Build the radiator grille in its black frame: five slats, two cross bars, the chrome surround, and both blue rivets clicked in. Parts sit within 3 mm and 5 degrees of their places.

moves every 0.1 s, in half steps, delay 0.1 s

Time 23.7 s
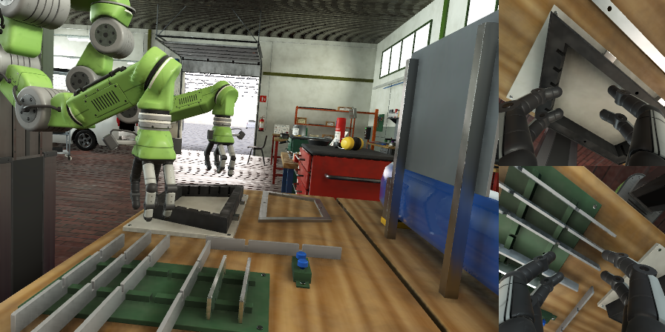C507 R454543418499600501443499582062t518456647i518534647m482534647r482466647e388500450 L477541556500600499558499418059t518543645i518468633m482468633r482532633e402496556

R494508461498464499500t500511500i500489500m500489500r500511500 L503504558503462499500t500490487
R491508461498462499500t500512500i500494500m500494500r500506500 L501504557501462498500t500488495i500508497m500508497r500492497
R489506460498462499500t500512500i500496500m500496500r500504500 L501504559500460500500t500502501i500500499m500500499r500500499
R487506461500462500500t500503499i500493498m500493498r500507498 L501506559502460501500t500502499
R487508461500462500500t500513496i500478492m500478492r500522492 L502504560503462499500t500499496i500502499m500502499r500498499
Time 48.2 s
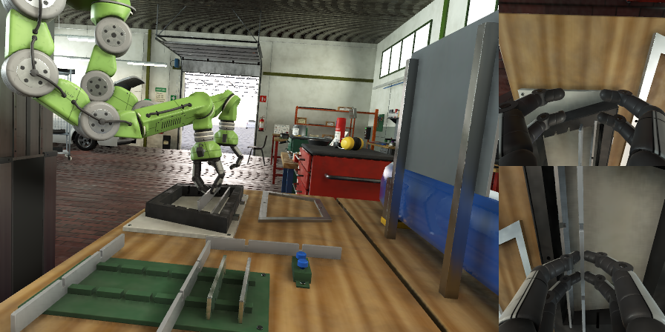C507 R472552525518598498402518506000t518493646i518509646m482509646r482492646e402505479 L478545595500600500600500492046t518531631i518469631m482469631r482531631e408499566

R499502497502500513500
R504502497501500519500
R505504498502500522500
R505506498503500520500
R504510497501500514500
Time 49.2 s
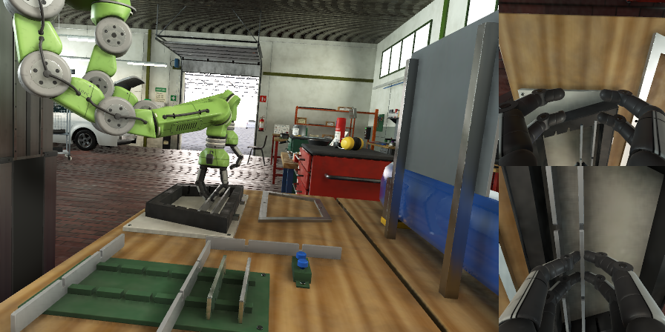C507 R474558525499600500400499506000t518493646i518509646m482509646r482492646e411502482 L478545595500600500600500492046t518531631i518469631m482469631r482531631e408499566

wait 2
Rt500510495i500485493m500486494r500514493
Rt500503499i500495498m500495498r500505498
R498498499t500499500i500501500m500501500r500499500
R498496499t500499500i500501500m500501500r500499500
R498492499t500498500i500501500m500502500r500499500
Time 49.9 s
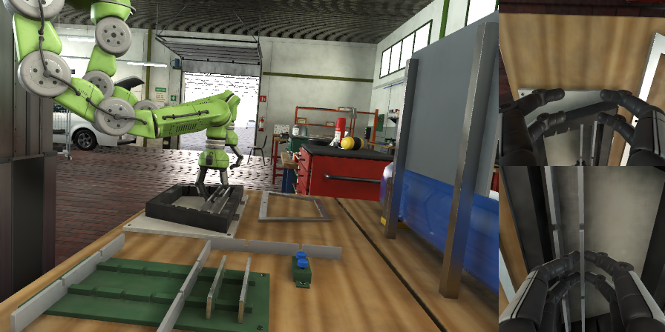C507 R474558525499600500400499506003t518491647i518511647m482510647r482491646e411501482 L478545595500600500600500492046t518531631i518469631m482469631r482531631e408499566

R497484496t500498500i500502500m500502500r500498500
R498468495t500494500i500505500m500505500r500495500
R498456490t500489500i500510500m500510500r500489500
R499462468t500490500r500490500
R500476439
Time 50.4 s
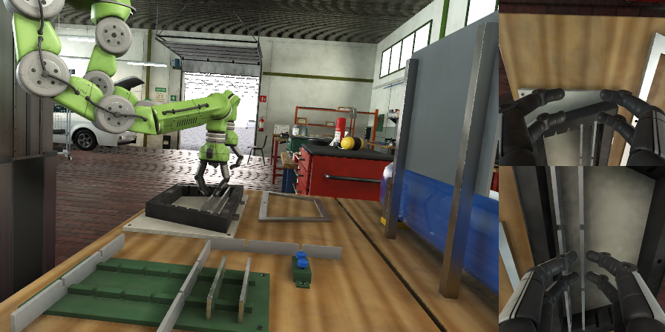C507 R474551524499600500400499506020t518482647i518518647m482518647r482483646e410500480 L478545595500600500600500492046t518531631i518469631m482469631r482531631e408499566

R500490414m500503500
R502496397
R504498389r500499500
R502500388
R501500390
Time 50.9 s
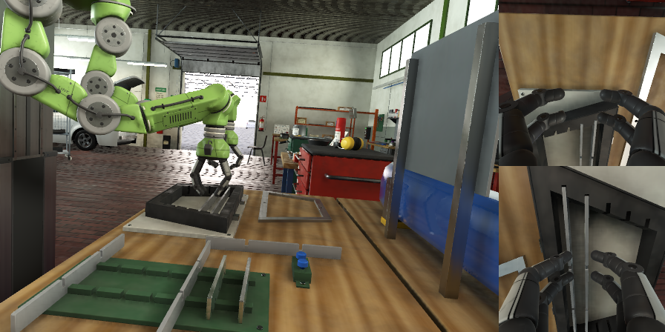C507 R475549498499600501400499506027t518478647i518521647m482522647r482478647e404501468 L478545595500600500600500492046t518531631i518469631m482469631r482531631e408499566

R504500389
R504500389
R502500388
R502500388498502499500
R502500388
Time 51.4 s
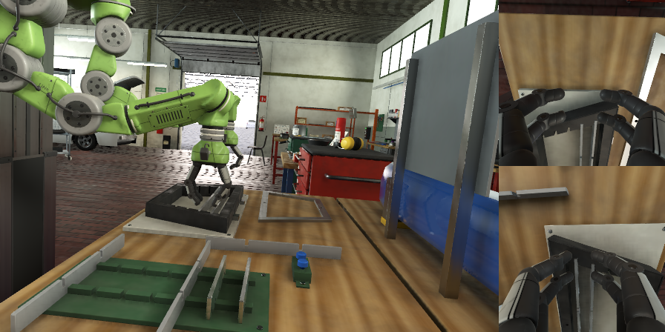C507 R476549468499600501400499506027t518478647i518521647m482522647r482478647e401501459 L478545595500600500600500492046t518531631i518469631m482469631r482531631e408499566

R502500388
R504500389
R503498391
R503498391
R503500391
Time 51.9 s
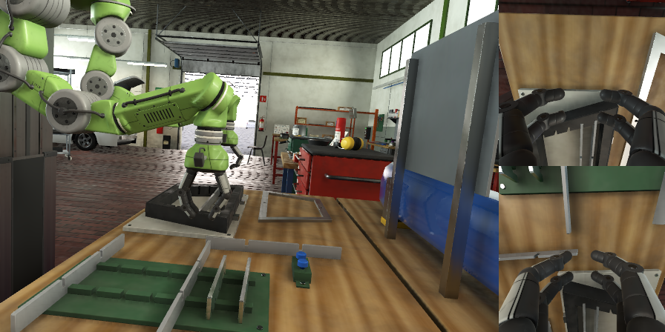C507 R477549438499600501400499507027t518478647i518521647m482522647r482478647e403500451 L478545595500600500600500492046t518531631i518469631m482469631r482531631e408499566

R501500390
R501498390
R502498393
R503498400
R503498409
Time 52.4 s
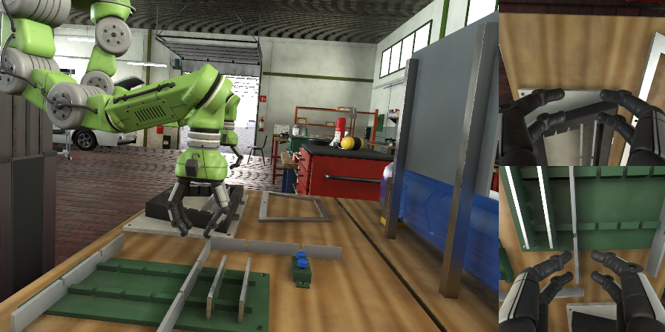C507 R478549409499600501400499507027t518478647i518522647m482522647r482478647e410496440 L478545595500600500600500492046t518531631i518469631m482469631r482531631e408499566

R503498422
R502498436
R500504453
R499514468
R499524481
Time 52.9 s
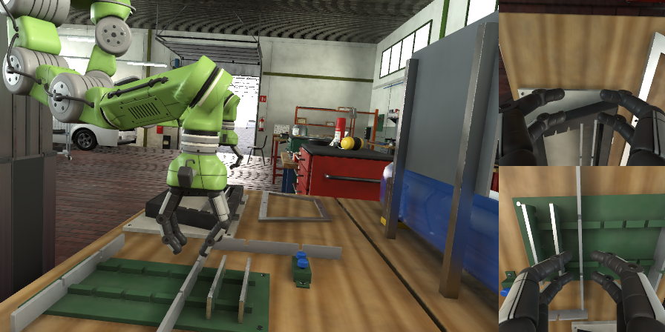C507 R479550391499600501400499507027t518478647i518522647m482522647r482478647e414494431 L478545595500600500600500492046t518531631i518469631m482469631r482531631e408499566

R498528490
R499524497499500497500
R499514502
hold
hold
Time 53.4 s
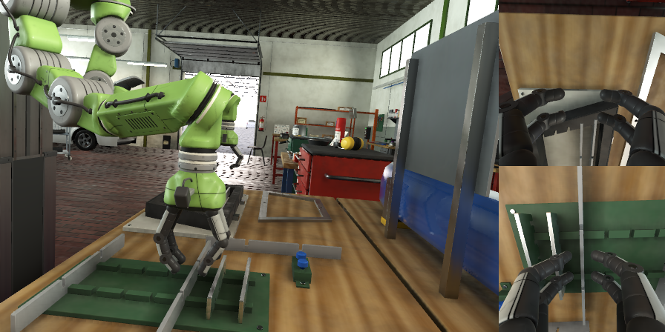C507 R479556389500600501400500507027t518478647i518522647m482522647r482478647e414496431 L478545595500600500600500492046t518531631i518469631m482469631r482531631e408499566

hold
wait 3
R498498504
hold
R497498501
hold
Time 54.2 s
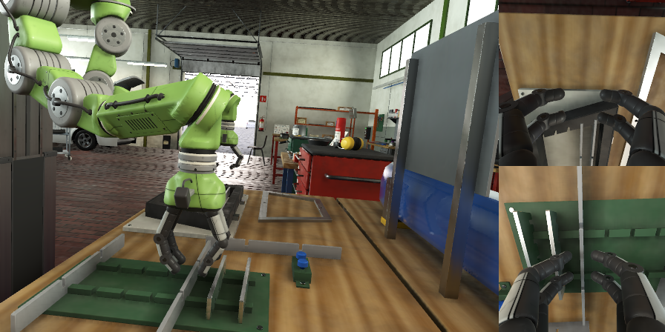C507 R479556389500600500400500507027t518478647i518522647m482522647r482478647e414496431 L478545595500600500600500492046t518531631i518469631m482469631r482531631e408499566

Rt500503500i500496500m500497500r500503500
R497502501t500505500i500494500m500495500r500505500
R499508502t500505500m500495500
R499516502t500505500i500494500m500495500r500505500
R499522502t500505500i500494500m500495500r500505500
R497520501t500505500i500494500m500495500r500505500
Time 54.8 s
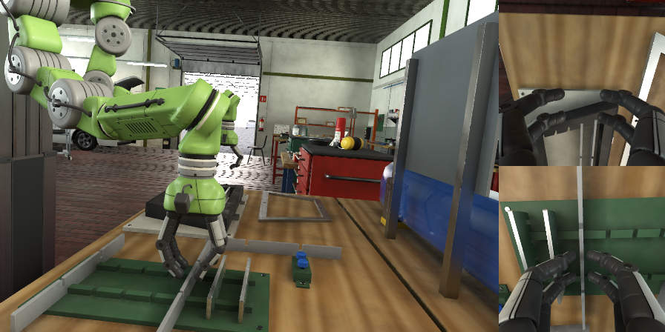C507 R479559389500600500400500507012t518486647i518514647m482515647r482484647e414497431 L478545595500600500600500492046t518531631i518469631m482469631r482531631e408499566

R497510501t500505500i500494500m500495500r500505500
R497504501t500505500i500494500m500494500r500505500
Rt500505500i500494500m500494500r500505500
Rt500500499i500499499m500494500r500505500
Rt500503498i500494497m500496498r500503498
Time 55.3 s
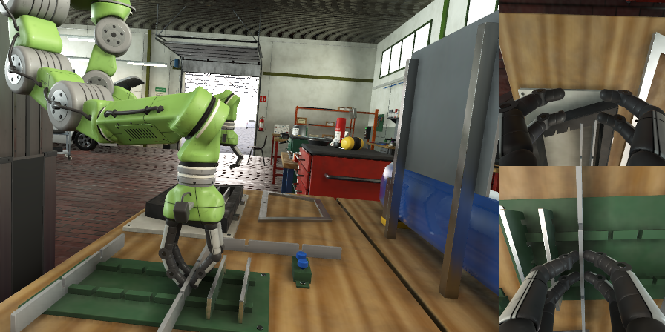C507 R479561389500600500400500507003t518490647i518509648m482509648r482490647e414497431 L478545595500600500600500492046t518531631i518469631m482469631r482531631e408499566

Rt500509496i500486493m500489494r500510495
Rt500514494i500480490m500483490r500517491
R497494501t500515493i500478489m500481490r500520490
R497486501
R497474501
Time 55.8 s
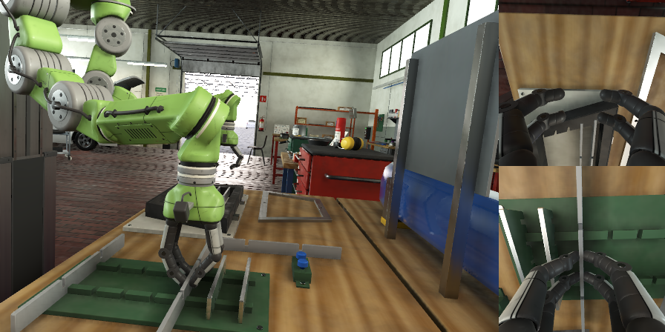C507 R479560389500600500400500507000t518491646i518508647m482508646r482491646e414497431 L478545595500600500600500492046t518531631i518469631m482469631r482531631e408499566

R498460499
R500454500
R499458502
R499470502
R497482501
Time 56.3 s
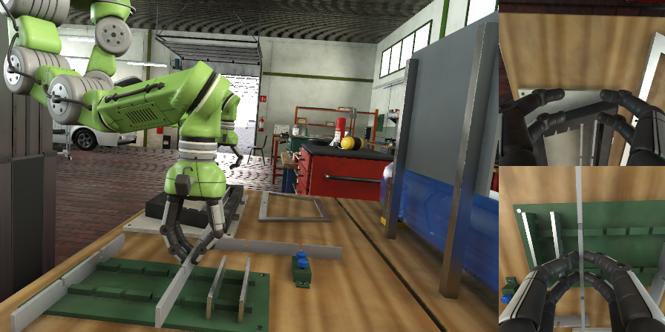C507 R479550389500600500400500507000t518491646i518508647m482508646r482491646e414494431 L478545595500600500600500492046t518531631i518469631m482469631r482531631e408499566

hold
hold
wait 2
R498490504
R498484508
R493482530
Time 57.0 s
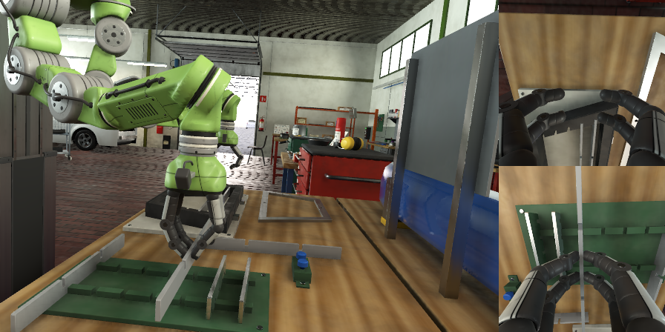C507 R479549390500600500400500507000t518491646i518508647m482508646r482491646e414493432 L478545595500600500600500492046t518531631i518469631m482469631r482531631e408499566

R490484558499500497500
R487490584
R486494603499500497500
R487498611500500496500
R485500610500500496500
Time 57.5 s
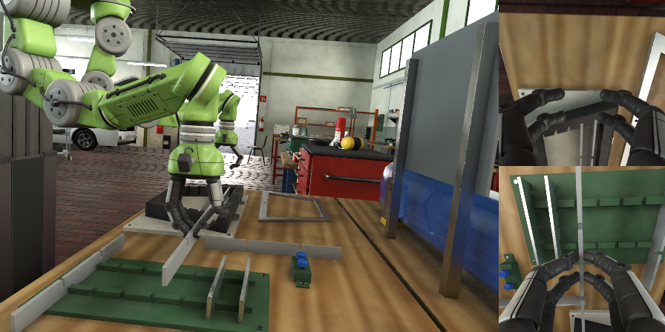C507 R477546410503600499400503507000t518491646i518508647m482508646r482491646e405498444 L478545595500600500600500492046t518531631i518469631m482469631r482531631e408499566

R485500610502500496500
R487500611502500496500
R487500611502500496500
R485500610502500496500
R484500611502500496500
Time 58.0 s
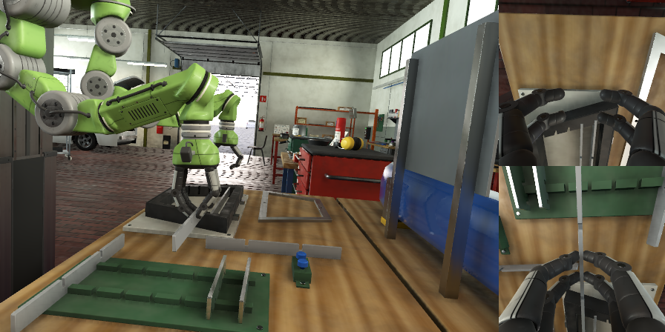C507 R474546440507600499401507507000t518491646i518508647m482508646r482491646e394503454 L478545595500600500600500492046t518531631i518469631m482469631r482531631e408499566

R484500611500500496500
R485500610
R485500610502500496500
R485500610502500496500
R486500608502500496500
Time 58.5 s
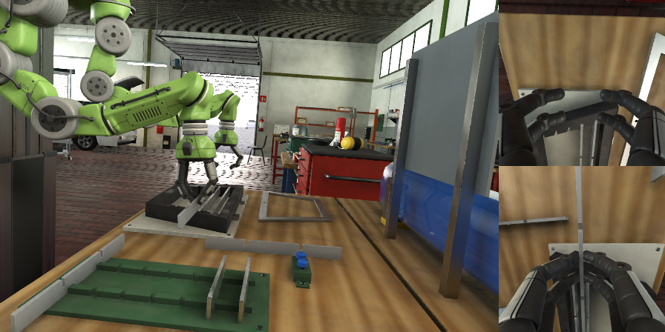C507 R470546470511599498401511507000t518491646i518508647m482508646r482491646e390505460 L478545595500600500600500492046t518531631i518469631m482469631r482531631e408499566

R487498611502500496500
R487498611503500495500
R485498610503500495500
R485498605502500496500
R487498602502500496500
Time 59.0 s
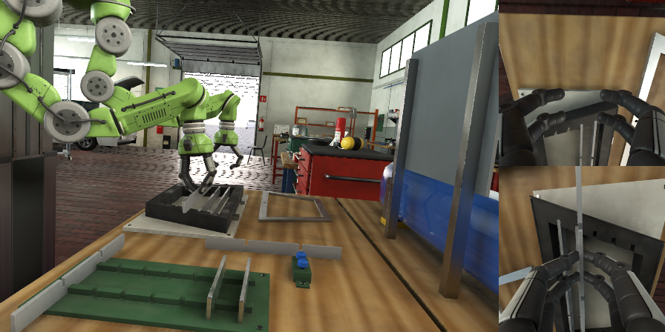C507 R467546500515599498401515507000t518491646i518508647m482508646r482491646e393506468 L478545595500600500600500492046t518531631i518469631m482469631r482531631e408499566

R487500593502500496500
R490500579502500496500
R491498565502498496500
R493500548
R494504533501500498500
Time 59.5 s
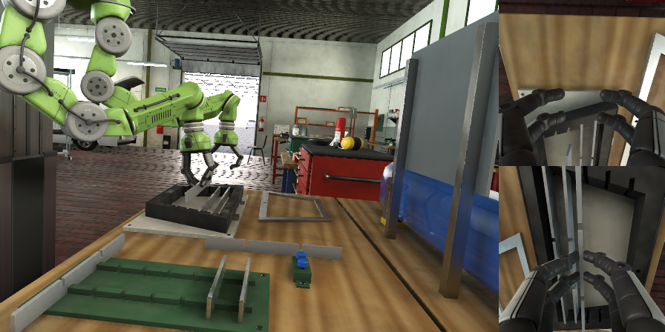C507 R465546522518598497402518507000t518491646i518508647m482508646r482491646e397506476 L478545595500600500600500492046t518531631i518469631m482469631r482531631e408499566

R495510518
R498514508
R497514501
R498506499
hold
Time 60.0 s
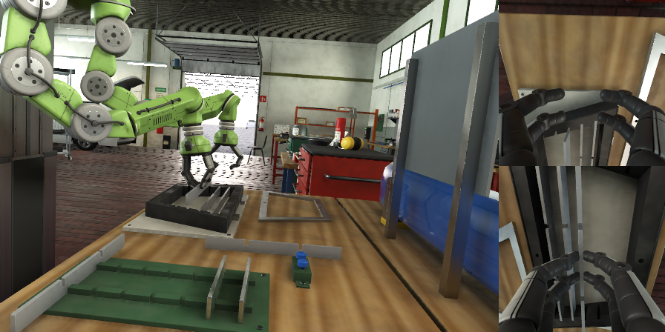C507 R464550526518598497402518507000t518491646i518508647m482508646r482491646e397507477 L478545595500600500600500492046t518531631i518469631m482469631r482531631e408499566

R498500499
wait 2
Rt500515493i500480490m500482491
hold
R497498496
Re495478493
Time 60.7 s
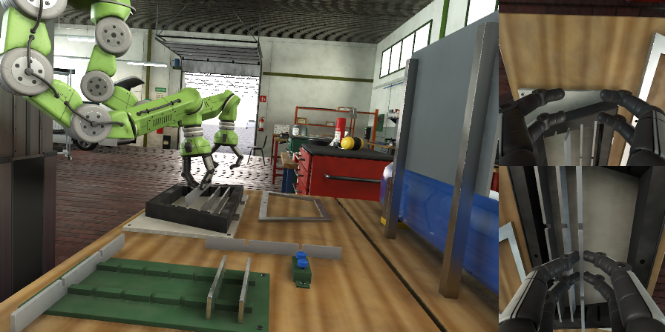C507 R464550526518598498402518507000t518492646i518508647m482508646r482491646e397507477 L478545595500600500600500492046t518531631i518469631m482469631r482531631e408499566

R497498496
hold
hold
hold
R498504499
R497508496
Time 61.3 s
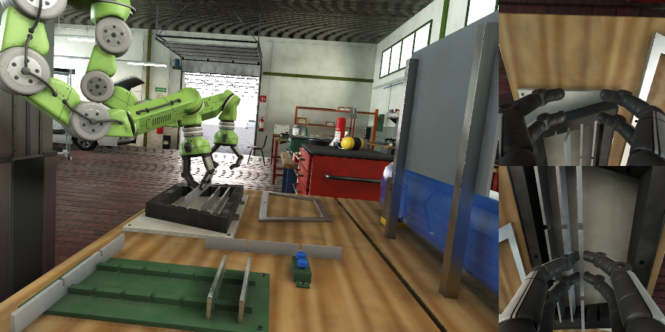C507 R464550526518598498402518507000t518492646i518508647m482508646r482491646e396506477 L478545595500600500600500492046t518531631i518469631m482469631r482531631e408499566

R497508496
R498508499
R497504501501498498500
R497504501
R496500500
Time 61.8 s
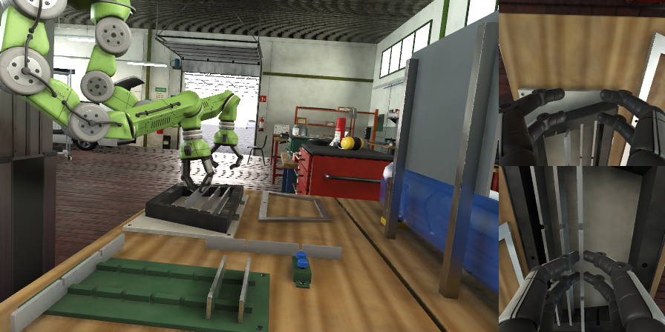C507 R464552526519598498402519507000t518492646i518508647m482508646r482491646e396507476 L478545595500600500600500492046t518531631i518469631m482469631r482531631e408499566

R494500499502500501500
R496500498502500505500
R497500496500500509500
R502502496501500516500
R504504497502500522500
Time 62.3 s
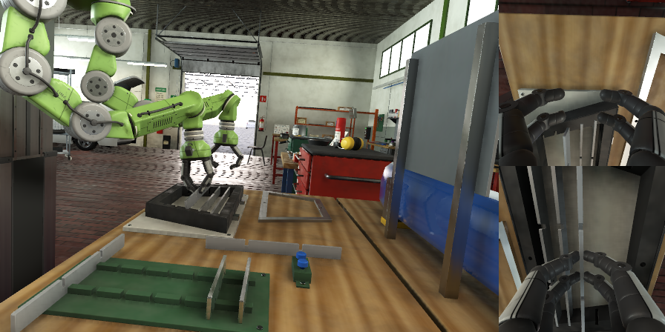C507 R464553526512599499401512507000t518492646i518508647m482508646r482491646e399505477 L478545595500600500600500492046t518531631i518469631m482469631r482531631e408499566

R505506498502500522500
R505508498501500519500
R501512498
R499516497501500503500
R497516496
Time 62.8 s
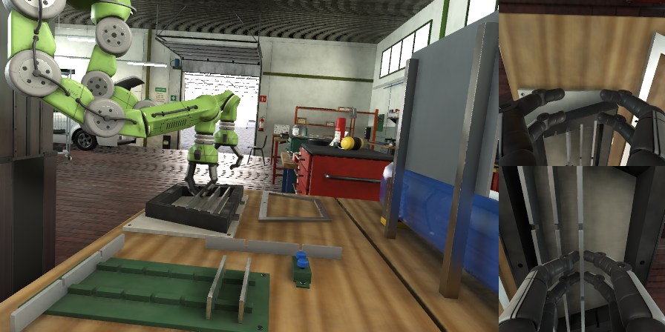C507 R465556526498600500400498506000t518492646i518508647m482508646r482491646e404503480 L478545595500600500600500492046t518531631i518469631m482469631r482531631e408499566

R498510499
R498508499
hold
hold
Rt500511495i500484493m500486494r500514494
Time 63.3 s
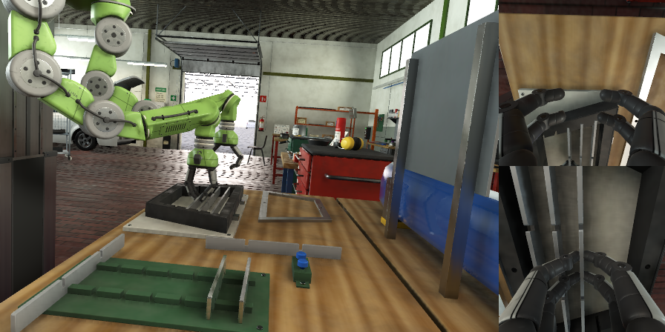C507 R465558526498600500400499506002t518491647i518509647m482509647r482490646e404504480 L478545595500600500600500492046t518531631i518469631m482469631r482531631e408499566

Rt500504498i500494498m500495498r500505498
R498498499t500499500i500501500m500501500r500499500
R496496498t500499500r500499500
R496492498t500498500i500502500m500501500r500498500
R499484497t500498500m500502500
R499470497t500495500i500507500m500506500r500495500
R502460492t500490500i500511499m500511500r500489500
R512462473t500491500i500510499m500510500r500491500
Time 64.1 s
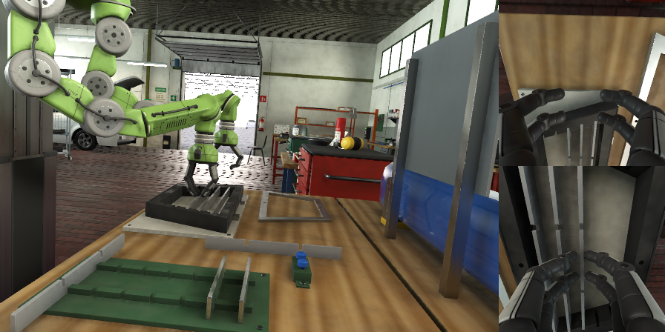C507 R465552525499600500400499506015t518484647i518516647m482515647r482484646e405502480 L478545595500600500600500492046t518531631i518469631m482469631r482531631e408499566

R526474450r500494500
R541486427
R549494411
R547498403
R542500402
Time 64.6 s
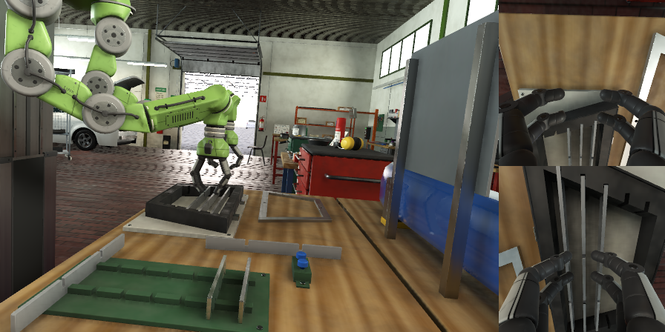C507 R476549505498600500400498506027t518478647i518522646m482522647r482479646e408500473 L478545595500600500600500492046t518531631i518469631m482469631r482531631e408499566

R536500406
R531498408499502497500
R524498407
R519498408
R514498410
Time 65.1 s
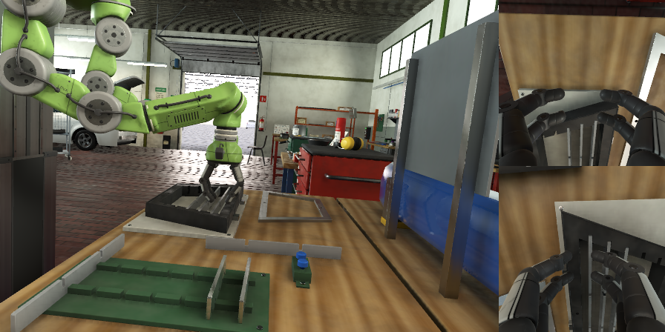C507 R485549480499600501400499507027t518478647i518522646m482522647r482479646e410499464 L478545595500600500600500492046t518531631i518469631m482469631r482531631e408499566

R509500410
R503500413
R497500415
R492498417
R487498418
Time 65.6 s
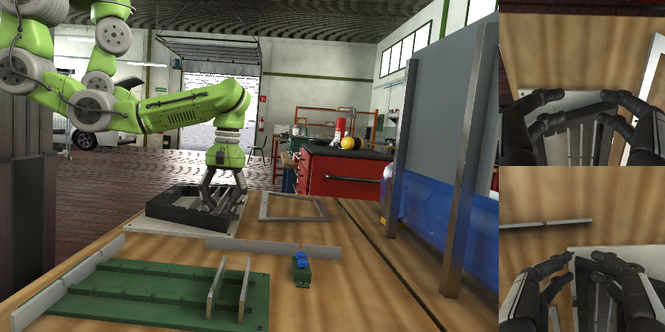C507 R486549456499600501400499507027t518478647i518522646m482522647r482478646e410499457 L478545595500600500600500492046t518531631i518469631m482469631r482531631e408499566

R479500419
R475498419498500499500
R469498422
R465498425
R459500424
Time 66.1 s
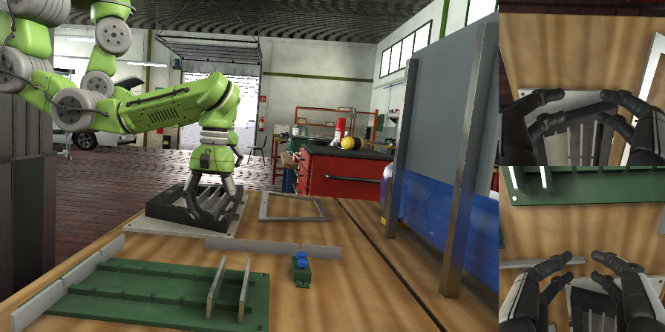C507 R479549435500600500400500507027t518478647i518522646m482522647r482478646e404499451 L478545595500600500600500492046t518531631i518469631m482469631r482531631e408499566

R453500426
R448498427
R442498429
R435500430
R431500430
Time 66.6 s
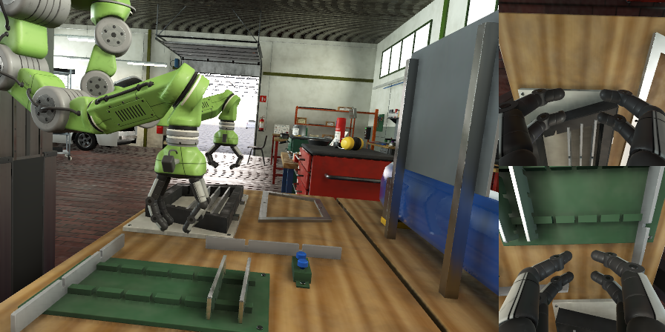C507 R464549415500600500400500507027t518478647i518522646m482522647r482478646e395500447 L478545595500600500600500492046t518531631i518469631m482469631r482531631e408499566

R426500434
R424500438
R424498442
R428500448
R436500458
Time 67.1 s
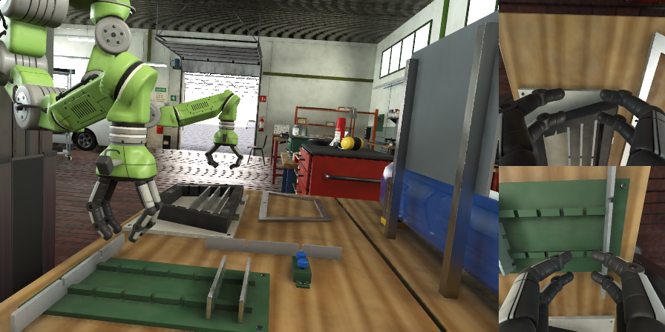C507 R444549399500600500400500507027t518478647i518522646m482522647r482478646e386500448 L478545595500600500600500492046t518531631i518469631m482469631r482531631e408499566

R445500467
R458508476
R471516482
R482526491
R491530495
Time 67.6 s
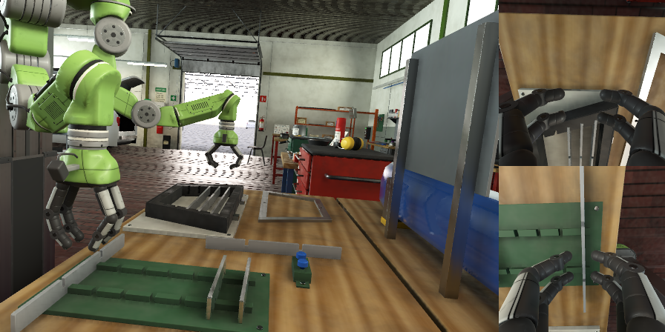C507 R434552392500600500400500507027t518478647i518522646m482522647r482478646e383501448 L478545595500600500600500492046t518531631i518469631m482469631r482531631e408499566

R496522498
R497512501
R497506501
Re497478505
hold
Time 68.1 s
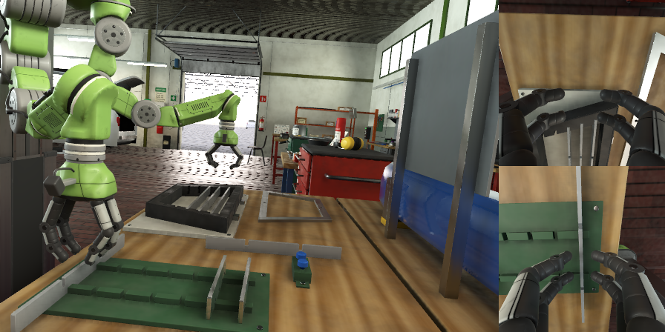C507 R434556392499600500400499507027t518478647i518522646m482522647r482478646e382501449 L478545595500600500600500492046t518531631i518469631m482469631r482531631e408499566

hold
R497502501t500503500i500497500m500497500r500502500
R500508500t500505500i500495500m500495500r500505500
R500516500499502497500t500505500m500495500
R497522501t500505500i500495500m500495500r500505500
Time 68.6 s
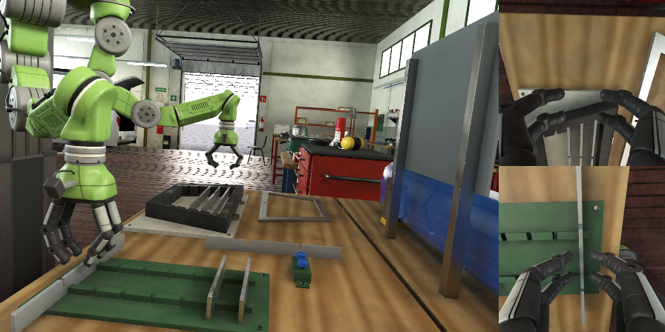C507 R434558392500600500400500508019t518483647i518518647m482518647r482482647e382502449 L478545595500600500600500492046t518531631i518469631m482469631r482531631e408499566

R497520501t500505500i500495500m500495500r500505500
R497512501t500505500i500495500m500495500r500505500
Rt500505500i500495500m500495500r500505500e503490499
Rt500505500i500495500m500495500r500505500
Rt500505500i500495500m500494500r500505500
